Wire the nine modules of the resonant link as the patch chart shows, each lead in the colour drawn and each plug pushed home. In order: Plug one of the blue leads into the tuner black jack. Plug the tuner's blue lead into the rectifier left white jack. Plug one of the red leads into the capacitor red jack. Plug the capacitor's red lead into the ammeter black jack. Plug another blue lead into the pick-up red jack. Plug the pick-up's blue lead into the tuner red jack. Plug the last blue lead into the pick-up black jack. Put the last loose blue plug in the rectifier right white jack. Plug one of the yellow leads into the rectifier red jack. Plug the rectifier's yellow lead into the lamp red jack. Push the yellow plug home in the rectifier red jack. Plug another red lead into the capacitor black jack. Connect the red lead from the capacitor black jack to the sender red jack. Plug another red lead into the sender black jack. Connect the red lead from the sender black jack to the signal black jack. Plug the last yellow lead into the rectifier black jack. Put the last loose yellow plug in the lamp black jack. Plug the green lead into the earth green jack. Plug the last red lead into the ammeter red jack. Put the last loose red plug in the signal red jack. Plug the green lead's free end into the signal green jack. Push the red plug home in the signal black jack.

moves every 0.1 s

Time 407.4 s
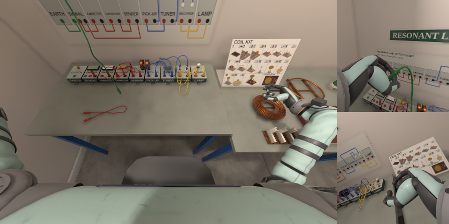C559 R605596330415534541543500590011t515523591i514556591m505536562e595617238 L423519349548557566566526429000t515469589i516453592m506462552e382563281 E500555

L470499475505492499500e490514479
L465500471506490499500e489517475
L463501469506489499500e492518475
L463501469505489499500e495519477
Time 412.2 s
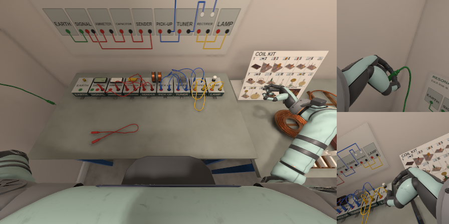C559 R605596331415534541544500590011t515523591i514556591m505536562e595617239 L363521305504529596593534486000t515470589i516453591m506462552e382591258 E500555

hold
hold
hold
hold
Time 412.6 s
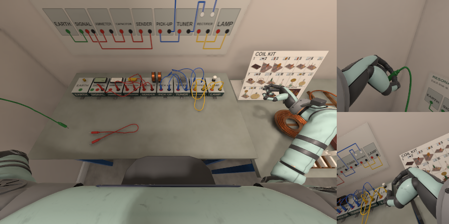C559 R605596330415534541544500590011t515523591i514556591m505536562e595617239 L363521305504529596593534486000t515470589i516453591m506462552e382591258 E500555

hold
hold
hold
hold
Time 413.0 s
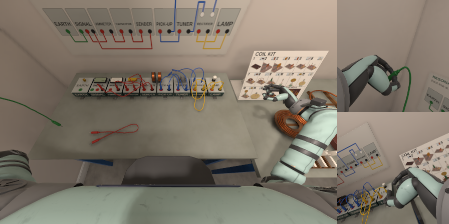C559 R605596331415534541544500590011t515523591i514556591m505536562e595617239 L363521305504529596593534486000t515470589i516453591m506462552e382591258 E500555

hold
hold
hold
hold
